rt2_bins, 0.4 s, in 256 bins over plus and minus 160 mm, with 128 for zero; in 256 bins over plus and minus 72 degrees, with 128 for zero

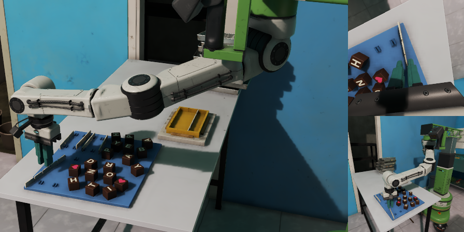R 923 185 55, 0 0 -100, 98 -21 0, 13. Base. Camera 289 1256 811, 20 -87 -45, -97 -24 4

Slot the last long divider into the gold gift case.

0 129 127 112 128 128 128 219 128 128 128
